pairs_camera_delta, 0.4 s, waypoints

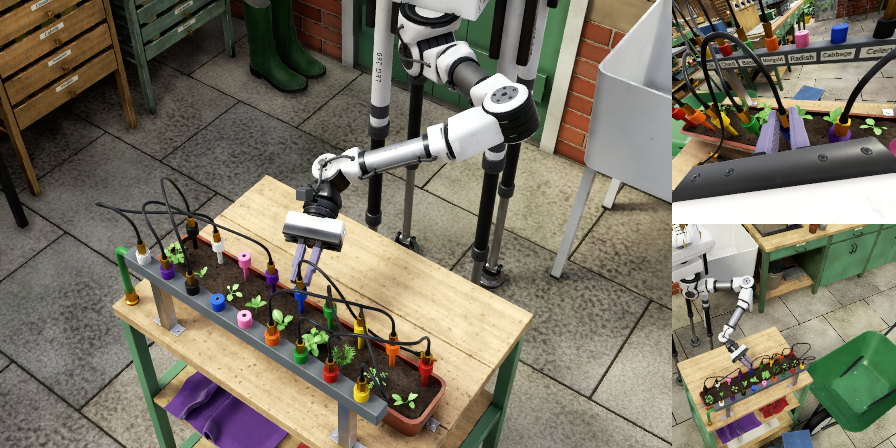R -65 100 1588, -25 89 -38, -96 -19 19, 14. Base. Camera 2199, -1 -70 -72

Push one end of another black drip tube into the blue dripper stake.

position x=+0 y=+11 z=+10 rotation rx=+1.9 ry=+0.4 rz=-0.4 grip=-14 | base forward=+0 left=+0 turn_left=+0.0
